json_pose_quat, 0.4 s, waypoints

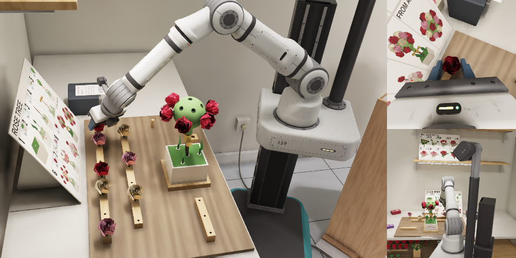R 260 -665 71, -34 -49 -81, -80 60 -3, 45. Base. Camera 1344 -228 870, -82 -9 -57, -16 98 8
{"arm": {"position": [0.260, -0.665, 0.071], "rotation": [0.273, 0.419, -0.853, 0.151], "gripper": 0.045}, "base": [0.000, 0.000, 0.000]}

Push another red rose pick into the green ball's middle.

{"arm": {"position": [0.260, -0.665, 0.093], "rotation": [0.273, 0.419, -0.853, 0.150], "gripper": 0.035}, "base": [0.000, 0.000, 0.001]}
